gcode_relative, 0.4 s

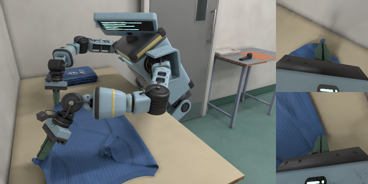R 626 27 46, 17 27 -95, 95 -28 9, 2. L 694 523 89, 62 19 -76, 29 -96 0, 4. Base. Camera 607 1160 572, -36 -84 -41, -92 40 0

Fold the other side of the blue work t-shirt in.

T1 G91 G1 X-9.8 Y-2.0 Z4.9 A-2.7 B-1.6 C5.3 S0.0
T2 G91 G1 X-36.6 Y2.3 Z21.4 A0.0 B0.0 C0.0 S6.2
